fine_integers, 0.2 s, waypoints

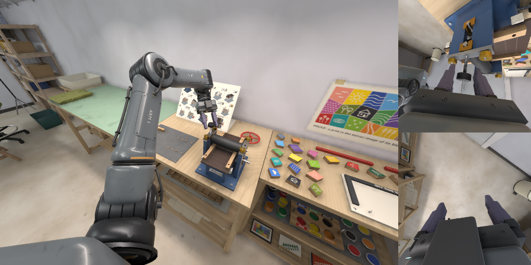R 420 -330 260, 0 0 -100, 0 -100 0, 94. L 296 636 230, 14 -69 -71, 98 20 0, 44. Base. Head 83 36. Camera 171 87 601, 10 80 -59, 99 -12 0
42024,-33035,25974,31415,-8,5,9400,29561,63555,23021,15543,19043,-6429,4401,0,0,0,14491,6364

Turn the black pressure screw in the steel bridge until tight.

42022,-33034,25983,31414,-4,8,9400,29569,63500,22973,15926,19489,-5971,4401,-4,11,3,14477,6367
